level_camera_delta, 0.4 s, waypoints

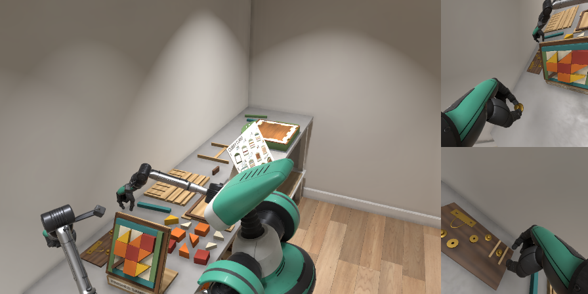R -428 971 1386, 1 100 -1, -93 2 36, 13, tips 15 27 124, 15 67 126, 6 43 74, -10 41 66, -22 39 60. L -439 740 830, 0 100 0, 51 0 -86, 2, tips 15 -35 124, 16 -58 126, 7 -45 62, -10 -43 56, -22 -42 51. Base. Camera 1089, 0 43 90, 100 0 0

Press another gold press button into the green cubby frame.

R472552504501506502501t500500500i500500500m500500500r500500499l500500499 L501500500500500500498t502489496i502511496m500500500r500500500l500500500 B500501500
